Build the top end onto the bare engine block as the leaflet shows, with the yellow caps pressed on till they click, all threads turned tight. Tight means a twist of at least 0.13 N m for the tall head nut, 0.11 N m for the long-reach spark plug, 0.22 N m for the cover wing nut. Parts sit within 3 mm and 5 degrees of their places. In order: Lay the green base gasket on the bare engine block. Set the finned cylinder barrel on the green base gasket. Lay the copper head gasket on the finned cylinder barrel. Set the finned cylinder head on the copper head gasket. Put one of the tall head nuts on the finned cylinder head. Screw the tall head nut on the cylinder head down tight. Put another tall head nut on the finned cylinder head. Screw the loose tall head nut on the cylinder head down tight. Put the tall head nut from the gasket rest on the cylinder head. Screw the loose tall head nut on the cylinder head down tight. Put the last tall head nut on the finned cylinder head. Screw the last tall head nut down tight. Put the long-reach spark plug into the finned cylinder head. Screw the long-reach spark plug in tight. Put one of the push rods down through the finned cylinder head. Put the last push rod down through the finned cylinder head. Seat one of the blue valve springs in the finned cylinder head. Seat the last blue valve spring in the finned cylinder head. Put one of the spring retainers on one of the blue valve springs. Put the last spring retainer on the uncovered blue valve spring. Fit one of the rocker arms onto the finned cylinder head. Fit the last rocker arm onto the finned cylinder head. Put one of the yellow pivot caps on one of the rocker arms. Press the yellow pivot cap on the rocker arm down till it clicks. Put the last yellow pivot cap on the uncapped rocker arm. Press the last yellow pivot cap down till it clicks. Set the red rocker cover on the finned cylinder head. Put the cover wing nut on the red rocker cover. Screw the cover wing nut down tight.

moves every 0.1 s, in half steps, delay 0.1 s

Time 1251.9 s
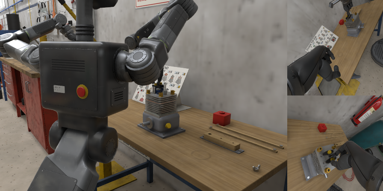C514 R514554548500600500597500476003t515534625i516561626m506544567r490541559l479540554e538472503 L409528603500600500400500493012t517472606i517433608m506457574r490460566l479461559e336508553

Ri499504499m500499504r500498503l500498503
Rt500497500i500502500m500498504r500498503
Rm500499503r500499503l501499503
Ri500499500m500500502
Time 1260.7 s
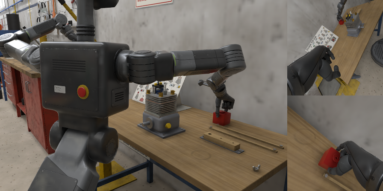C514 R604601563500600500575500566043t515508624i515587626m507544564r490541557l478541552e578521475 L409528603499600500400499493012t517472606i517433608m506457574r490460566l479461559e336509553

R499474498m500501499r500501499
R489458496
R471430494
R446412490
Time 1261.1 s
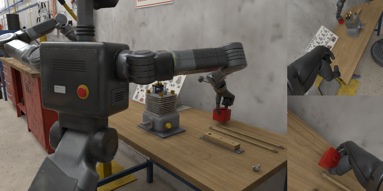C514 R603594563500600500575500566043t515508624i515587625m507545562r490542556l478542551e579517471 L409528603499600500400499493012t517472606i517433608m506457574r490460566l479461559e336509553

R425414488500502500500
R413422487500504500500e497460486 Le500500500
R409426486
R409426486498502501500
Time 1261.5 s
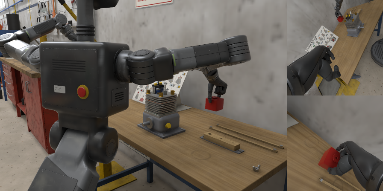C514 R590579561500600500576500565043t516508624i515587625m507545562r490542556l478542551e579511468 L409528602499600500400499493012t517472606i517433608m506457574r490460566l479461559e336509553

R410428484498504501500
R408426485
R411428486498502501500
R409426486498502501500
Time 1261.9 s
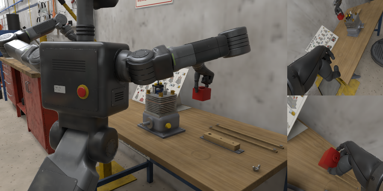C514 R572565558500600500577500564043t516508624i515587625m507545562r490542556l478542551e577504467 L409528603499600500400499493012t517472606i517433608m506457574r490460566l479461559e336509553

R409428486498504501500e480452523
R408428485e476448525
R408426485500502500500e474446524
R408426485500502500500
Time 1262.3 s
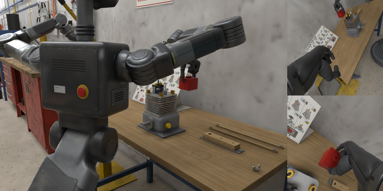C514 R554550556500600500578500562043t516508624i515587625m507545562r490542556l478542551e574495471 L409528603499600500400499493012t517472606i517433608m506457574r490460566l479461559e336509553

R411428486498504501500
R409428486
R411432486501502502500
R411446486501502502500t500517499r499501500
